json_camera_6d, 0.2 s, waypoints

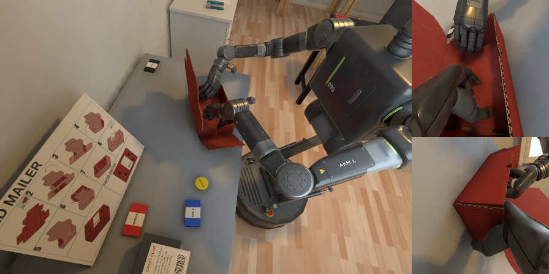R -20 -211 1006, -75 47 46, 21 83 -51, 30, tips 15 24 125, 21 70 125, 4 70 125, -13 71 122, -28 72 109. L 39 -73 931, -10 55 83, 56 72 -41, 35, tips 16 -14 124, 15 -84 125, 7 -43 73, -10 -41 65, -21 -39 58. Base. Camera 1503, 10 -55 -83
{"right": {"position": [-0.020, -0.211, 1.006], "rotation": [0.624, 0.289, 0.726, 0.211, 0.832, -0.512], "gripper": 0.030, "thumb": [0.015, 0.024, 0.125], "index": [0.021, 0.070, 0.125], "middle": [0.004, 0.070, 0.125], "ring": [-0.013, 0.071, 0.122], "little": [-0.028, 0.072, 0.109]}, "left": {"position": [0.039, -0.073, 0.931], "rotation": [0.819, -0.425, 0.386, 0.565, 0.718, -0.407], "gripper": 0.035, "thumb": [0.016, -0.014, 0.124], "index": [0.015, -0.084, 0.125], "middle": [0.007, -0.043, 0.073], "ring": [-0.010, -0.041, 0.065], "little": [-0.021, -0.039, 0.058]}, "base": [0.000, 0.000, 0.000]}

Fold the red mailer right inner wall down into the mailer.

{"right": {"position": [-0.021, -0.216, 1.000], "rotation": [0.596, 0.301, 0.745, 0.258, 0.806, -0.532], "gripper": 0.047, "thumb": [0.015, 0.016, 0.124], "index": [0.021, 0.077, 0.125], "middle": [0.004, 0.078, 0.125], "ring": [-0.013, 0.078, 0.122], "little": [-0.028, 0.079, 0.109]}, "left": {"position": [0.038, -0.071, 0.931], "rotation": [0.819, -0.425, 0.386, 0.564, 0.717, -0.409], "gripper": 0.039, "thumb": [0.015, -0.009, 0.125], "index": [0.015, -0.084, 0.126], "middle": [0.007, -0.043, 0.073], "ring": [-0.010, -0.041, 0.065], "little": [-0.021, -0.039, 0.058]}, "base": [0.000, 0.000, 0.000]}
